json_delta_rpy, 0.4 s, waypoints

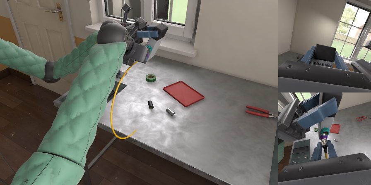R 844 51 1209, 46 63 -63, 79 -61 -3, 20. L 912 85 1290, 79 -59 18, -61 -79 7, 60. Camera 732 -644 1578, 12 79 -60, 99 -15 0

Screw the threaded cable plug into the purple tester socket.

{"right": {"position": {"x": 1.9, "y": -2.1, "z": -1.4}, "rotation": {"roll": 28.2, "pitch": 33.0, "yaw": 4.6}, "grip": 0.00}, "left": {"position": {"x": -1.4, "y": 0.5, "z": 0.7}, "rotation": {"roll": 1.0, "pitch": 0.9, "yaw": 0.0}, "grip": 0.45}}
